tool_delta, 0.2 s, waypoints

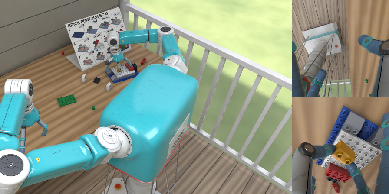R -58 1050 1356, 18 98 5, -23 0 97, 25, tips 0 -18 122, 79 0 121, 0 20 122, -76 0 122. L -337 833 652, 0 100 0, -100 0 1, 73, tips 0 43 123, 94 0 111, 0 -43 123, -93 0 111. Base. Camera 1134, 7 68 73, 99 -10 0

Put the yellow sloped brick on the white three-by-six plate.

R501531509496500476485t500524484i500500500m500464475r500500500 L500500500500500500499t500499500i503500497m500500499r497500497 B500500500
